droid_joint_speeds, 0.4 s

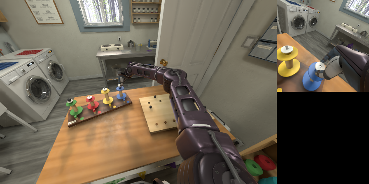R joints 94 42 -103 60 100 -40 28, 683 -235 150, 5 34 -94, 100 -9 2, 14, tips 13 20 105, 12 55 106, 6 38 53, -8 34 48, -18 34 44. Torso joints 637. Base. Head -32 39. Camera 124 -48 549, 65 -41 -64, -53 -85 0

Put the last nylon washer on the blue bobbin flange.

[0.00, 0.01, 0.00, 0.02, -0.02, 0.01, 0.02, 1.00, 0.000, 0.000, 0.000, 0.000, 0.000, 0.000, 0.000, 0.000, 0.000, 0.000, 0.000, 0.000, 0.000, 0.000, 0.000, 0.000, 0.000, 0.000, 0.000, 0.00, 0.00]
